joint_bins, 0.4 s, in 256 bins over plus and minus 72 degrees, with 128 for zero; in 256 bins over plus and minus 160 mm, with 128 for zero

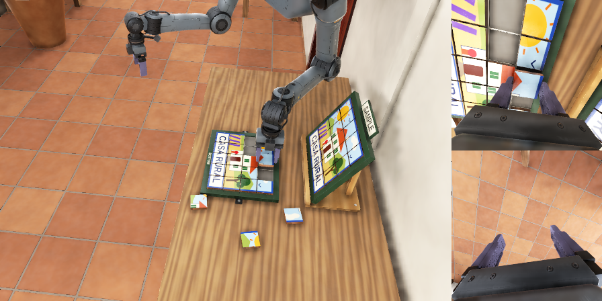R joints 19 1 6 81 -4 -101 -3, 539 -293 942, 0 0 -100, 0 100 0, 94. L joints -22 -9 23 118 15 -94 21, 259 376 890, 0 0 -100, -87 49 0, 54. Torso joints 583. Base. Camera 817 1173 1873, -31 -64 -71, -91 41 3

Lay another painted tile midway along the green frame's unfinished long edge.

128 128 128 128 128 128 128 255 128 128 128 128 128 129 128 120 128 128 128 128
